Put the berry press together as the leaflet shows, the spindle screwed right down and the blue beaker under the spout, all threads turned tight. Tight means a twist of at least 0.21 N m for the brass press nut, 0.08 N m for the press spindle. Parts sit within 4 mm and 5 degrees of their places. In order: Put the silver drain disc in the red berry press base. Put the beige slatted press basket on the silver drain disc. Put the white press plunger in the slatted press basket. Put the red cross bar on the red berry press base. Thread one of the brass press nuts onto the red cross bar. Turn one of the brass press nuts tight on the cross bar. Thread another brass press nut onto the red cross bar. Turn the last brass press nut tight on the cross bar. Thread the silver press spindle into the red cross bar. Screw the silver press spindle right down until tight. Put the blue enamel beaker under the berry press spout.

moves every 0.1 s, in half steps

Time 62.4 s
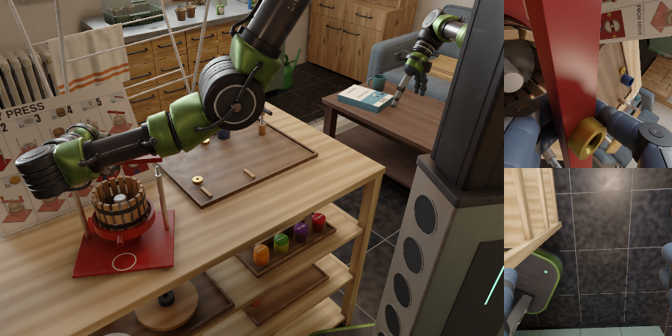C534 R630643565497600505577499564126t500425646i512574647m488574647e647569489 L421627447517570569499430571000t500502641i512498643m488496644e492571412

L502496498502500500500
hold
hold
hold
L504496488502500502500
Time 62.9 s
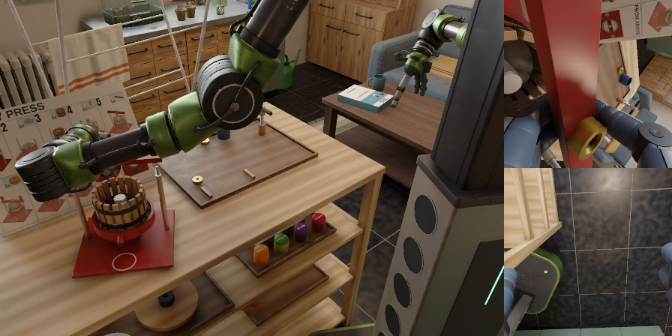C534 R630643565497600505577499564126t500425646i512574647m488574647e647569489 L421627447517569570499429570000t500502641i512498643m488496644e491571412

L506498480
L508500474502500504500
L508502476
L506502482
L504500488500500500500
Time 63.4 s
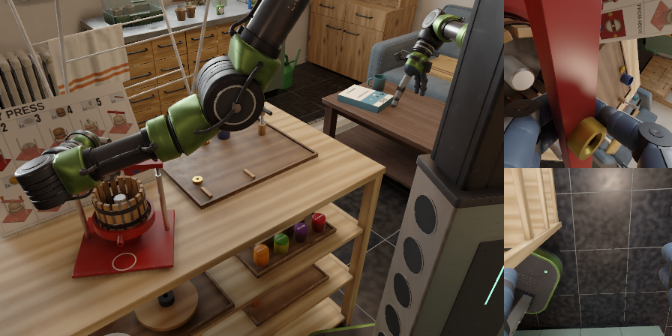C534 R630643565497600505577499564126t500425646i512574647m488574647e647569489 L422628443515568571500428569000t500502641i512498643m488496644e492570410

L502498494
hold
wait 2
L504498498t500487493
hold
L504500498
